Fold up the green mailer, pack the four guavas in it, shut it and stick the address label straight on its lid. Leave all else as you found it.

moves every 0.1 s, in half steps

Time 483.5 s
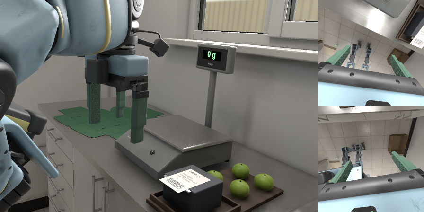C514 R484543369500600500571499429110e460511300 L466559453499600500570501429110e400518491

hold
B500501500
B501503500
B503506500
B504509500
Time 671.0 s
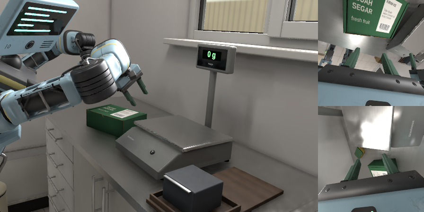C514 R484565534548581534443558442060e461533438 L432566572526591468575460447061e358532637

hold
hold
hold
hold
hold
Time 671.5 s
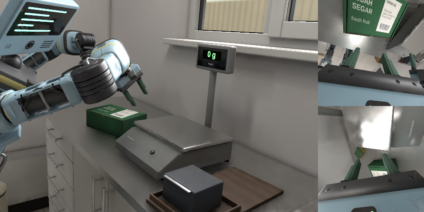C514 R484565534548581534443558442060e461533438 L432566572526591468575460447061e358532637

done
